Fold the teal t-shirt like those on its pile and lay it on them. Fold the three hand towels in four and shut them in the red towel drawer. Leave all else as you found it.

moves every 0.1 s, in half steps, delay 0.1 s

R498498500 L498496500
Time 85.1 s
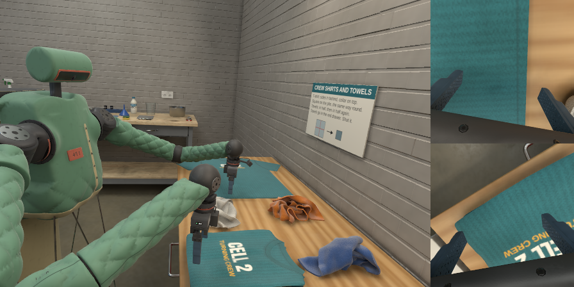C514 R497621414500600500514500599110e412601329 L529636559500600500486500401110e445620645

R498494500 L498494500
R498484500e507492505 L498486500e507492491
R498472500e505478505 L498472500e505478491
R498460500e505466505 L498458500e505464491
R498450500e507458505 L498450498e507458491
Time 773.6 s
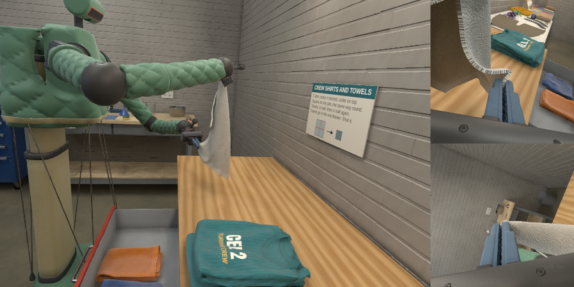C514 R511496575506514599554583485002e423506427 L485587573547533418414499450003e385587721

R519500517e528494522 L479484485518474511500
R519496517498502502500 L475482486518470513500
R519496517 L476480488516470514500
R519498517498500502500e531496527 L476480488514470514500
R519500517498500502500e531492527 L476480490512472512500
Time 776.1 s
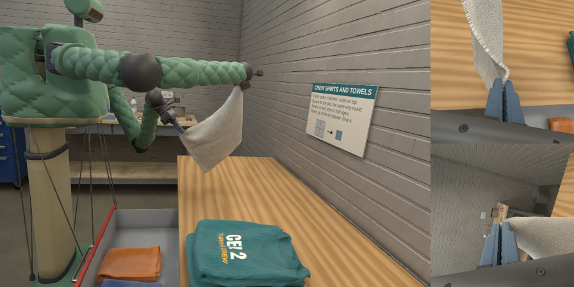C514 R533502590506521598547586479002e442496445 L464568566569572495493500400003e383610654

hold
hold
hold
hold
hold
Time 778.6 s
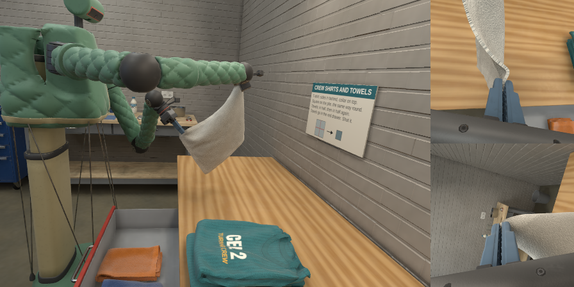C514 R533502590506521598547586479002e442496445 L464568566569572495494500400003e383610654

hold
hold
hold
hold
hold
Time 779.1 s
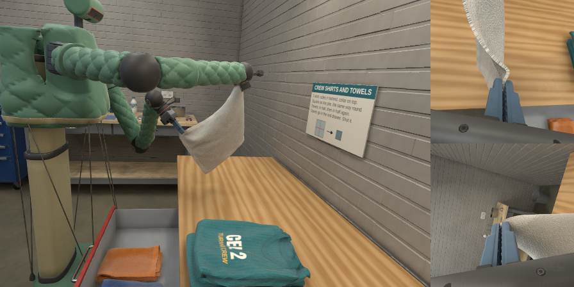C514 R533502590506521598547586479002e442496445 L464568566569572495494500400003e383610654

hold
hold
hold
hold
hold
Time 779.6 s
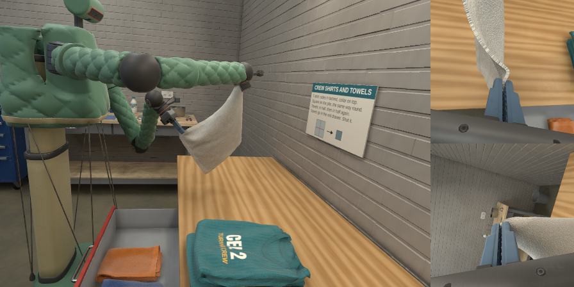C514 R533502590506521598547586479002e442496445 L464568566569572495494500400003e383610654

hold
hold
hold
hold
hold
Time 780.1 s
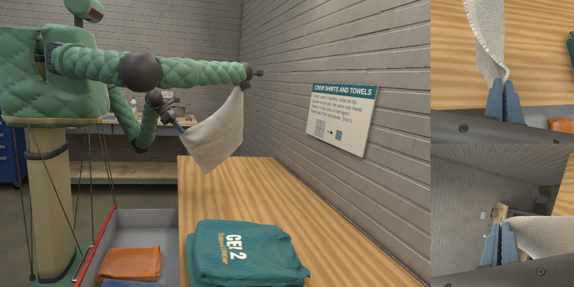C514 R533502590506521598547586479002e442496445 L464568566569572495494500400003e383610654

hold
hold
hold
hold
hold
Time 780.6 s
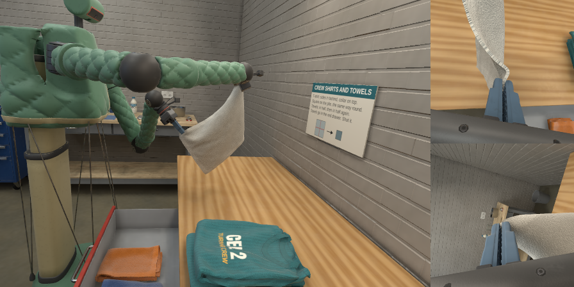C514 R533502590506521598547586479002e442496445 L464568566569572495494500400003e383610654

hold
hold
hold
hold
hold
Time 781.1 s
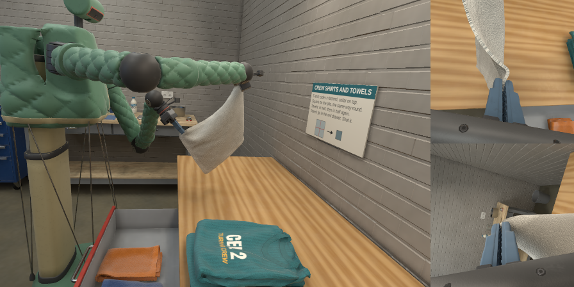C514 R533502590506521598547586479002e442496445 L464568566569572495494500400003e383610654

hold
hold
hold
hold
hold
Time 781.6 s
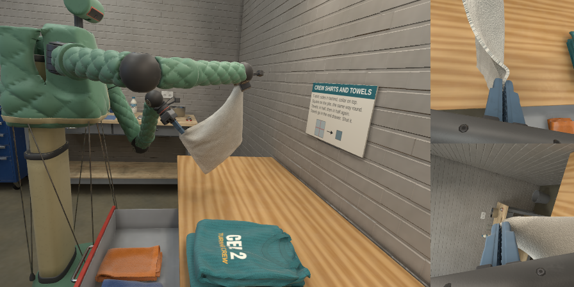C514 R533502590506521598547586479002e442496445 L464568566569572495494500400003e383610654

hold
hold
L496496503
R501502504 L493494505500504500500
R507508503 L487492508500508502500
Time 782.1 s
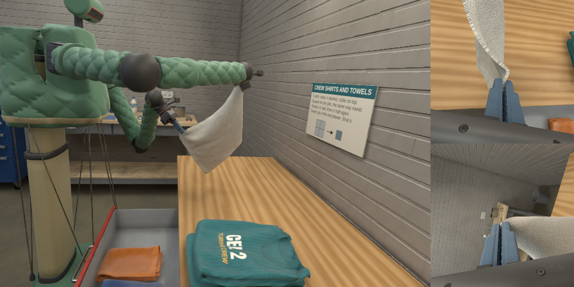C514 R533502590506521598547586479002e442496445 L464568566569572495493500400003e383610654

R509514505500500502500 L482488513501512504500
R511516502 L480486517501512506500
R510518500 L479484522501512506500
R512520498498502500500 L476484524501514508500
R512524496498502502500 L472482525501516508500
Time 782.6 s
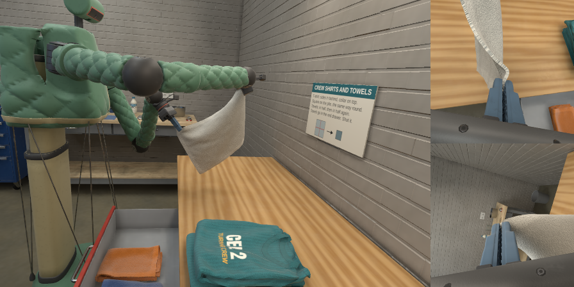C514 R536507590506521598546586479002e443499446 L460565570565575488483500402003e383610658

R509526494 L470480529501518508500
R509528491 L471480535501518508500
R508530489 L470478541503518508500
R506534487498500502500 L471476547503520508500
R502534486 L471476549503520508500
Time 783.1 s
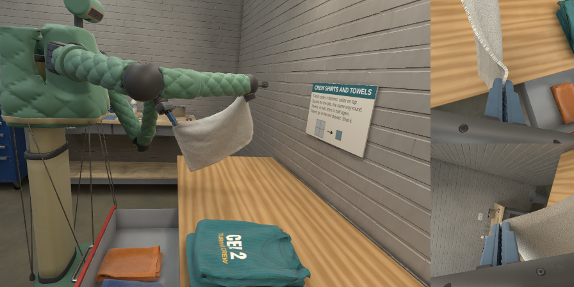C514 R539516587506522597545586478002e443503447 L453560578557580480467500405003e383610664

R499534480e498518502 L470476555504522510500e509490543
R494536477 L469474558504522510500e528474573
R490536475500500502500 L471474561504522510500e543456603
R484536476498500502500 L476476565506524509500e540450611
R477538473 L477474571506524509500e533446614
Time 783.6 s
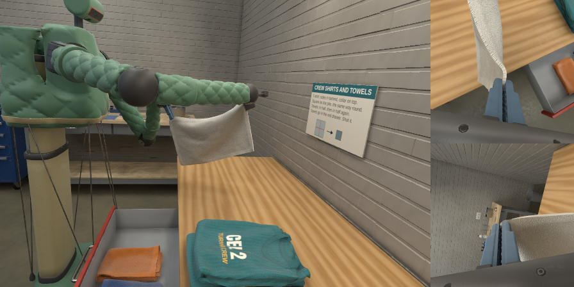C514 R539526581506522597544587478002e441507444 L446555593546584473450500413003e387605680

R471536470 L479476570506524509500e528436621
R463534470500500502500 L481476572506524509500e526422638
R458532468 L485478573506524509500e519410643
R453532469500500502500 L488480575508524509500e511402642
R449532470498500502500 L491482572507526507500e500394640
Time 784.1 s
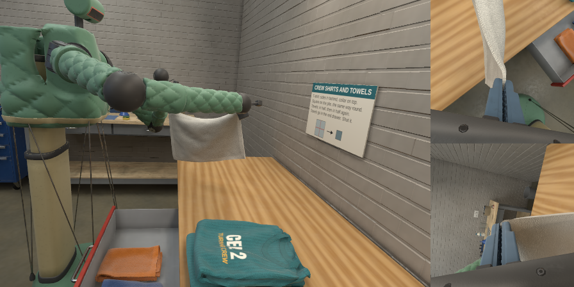C514 R531536573506523597543587477002e433511437 L442549611533589469433500426003e394587713

R441530471 L494482574507526507500e492384637
R437526474 L495484572507524507500e483384624
R433524476500500502500 L499488569507524507500e478398603
R429520477 L501490567507524507500e472426575
R425516478498500502500 L502498562507524507500
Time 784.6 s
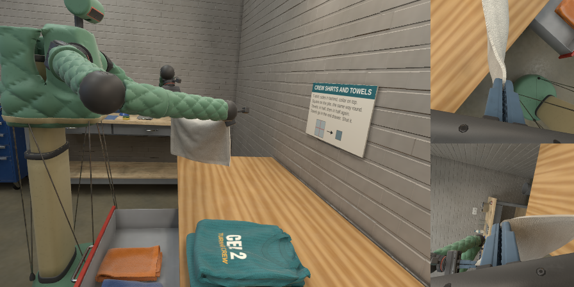C514 R516544565506524597542587476002e421512427 L441546629521593470418500443003e391558746

R422508480 L504502560509522507500
R421506484 L505506556509522505500
R421504488500500502500 L506506552509522503500
R419504491 L506506550509520503500
R420504493 L505506546509520503500
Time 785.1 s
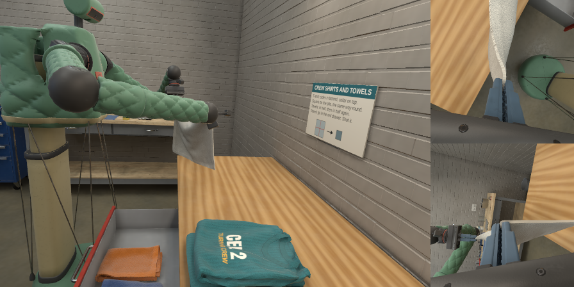C514 R496547561506524597541588475002e408510417 L443547643511596473408500460003e382549757

R422504494498500502500 L507504541509518503500
R422504496e471486482 L508504535507518503500e495472517
R425502498 L507504533507516503500e497462521
R427502502 L507504531506516501500e497464519
R432502503500498502500 L504502526506514501500e502480510
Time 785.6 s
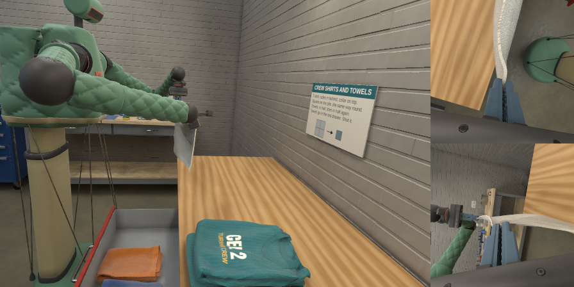C514 R476548559507525597540588474002e396507410 L445549653505598478403499475003e379542763

R436502504 L504502524506514501500e503488504
R440502506498500502500 L505502519504512501500
R448502504 L505502515504512499500
R466500503 L502502510
hold
